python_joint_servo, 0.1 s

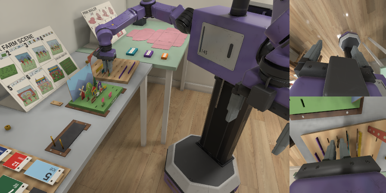R joints 145 85 23 105 64 92 -53, 434 -463 58, 0 0 -100, 69 -73 0, 16. L joints 161 -15 -32 100 49 -87 -10, 460 365 306, 0 0 -100, 0 -100 0, 94. Torso joints 709. Base. Camera 800 476 595, -44 -67 -59, -84 55 0
right.servo_j([2.530, 1.477, 0.401, 1.835, 1.110, 1.613, -0.930])
right.gripper.move(0.016)
left.servo_j([2.817, -0.262, -0.560, 1.739, 0.847, -1.517, -0.170])
left.gripper.move(0.094)
torso.move(0.709)
base.move(0.000, 0.000, 0.000)

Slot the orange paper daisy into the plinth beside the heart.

right.servo_j([2.536, 1.490, 0.400, 1.841, 1.097, 1.611, -0.929])
right.gripper.move(0.000)
